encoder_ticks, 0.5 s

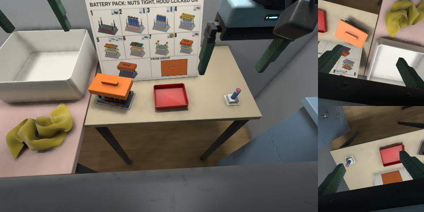R joints 118 37 -62 117 -74 115 -96, 401 -161 1092, 0 0 -100, 0 100 0, 110. L joints 127 41 -71 93 -80 115 -125, 507 239 1129, 0 0 -100, 0 100 0, 110. Torso joints 408. Base. Head -3 58. Camera 182 -3 1300, 54 -3 -84, -5 -100 0
3393,2470,1346,3383,1203,3358,957,110,3498,2515,1238,3102,1143,3360,630,110,408,0,0,2048,2015,2702

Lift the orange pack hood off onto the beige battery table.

3390,2467,1343,3373,1196,3358,948,110,3496,2510,1235,3089,1137,3359,621,110,408,30,6,2048,2015,2703
